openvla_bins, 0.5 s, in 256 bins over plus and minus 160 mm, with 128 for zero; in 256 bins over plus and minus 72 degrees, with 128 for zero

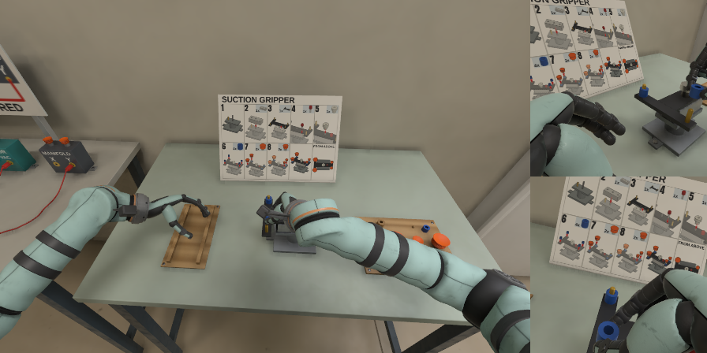R 12 95 584, -51 51 69, 29 -65 70, 5, tips 13 27 105, 13 53 105, 6 37 60. L -162 110 580, 70 67 22, -39 63 -68, 55, tips 12 -6 105, 18 -73 106, 3 -73 106. Base. Camera 626, 0 -73 -68

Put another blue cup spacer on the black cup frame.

125 137 135 128 128 127 0 128 128 128 128 128 128 128 128 128 128 128 128 128 128 128 174 128 128 128 128 128 128 128 128 128 128 128 128
